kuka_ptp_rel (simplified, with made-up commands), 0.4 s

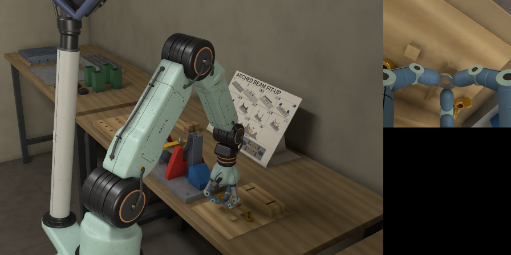R joints -15 26 116 -4 32 -71, 409 116 896, 0 0 -100, 0 100 0, 19, tips 0 -19 132, 14 9 132, -15 9 132. Torso joints 282. Base. Camera -413 -840 1706, 53 75 -40, 82 -57 4

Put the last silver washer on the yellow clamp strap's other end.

PTP_REL {A1 -0.02, A2 -0.38, A3 -0.01, A4 0.03, A5 0.39, A6 -0.02}
GRIP(4.4)
SET_index({index_x 0.0, index_y -0.9, index_z -0.7})
